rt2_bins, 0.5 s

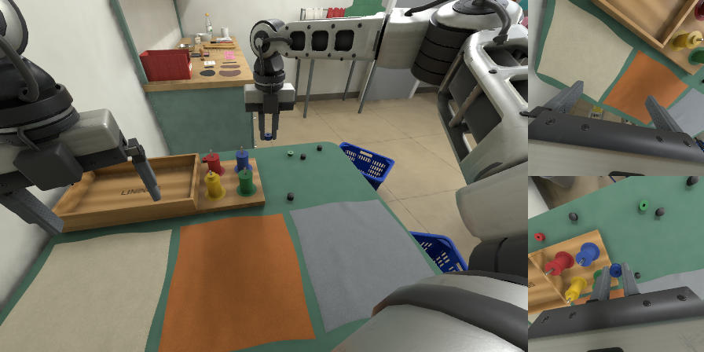R 517 -266 140, 0 0 -100, -38 -92 0, 20. L 370 70 195, 0 0 -100, 0 -100 0, 110. Base. Head -28 42. Camera 114 -39 409, 66 -35 -67, -47 -88 0

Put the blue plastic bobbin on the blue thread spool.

0 156 173 117 128 128 121 255 128 128 128 128 128 128 0 128 128 128 128 128
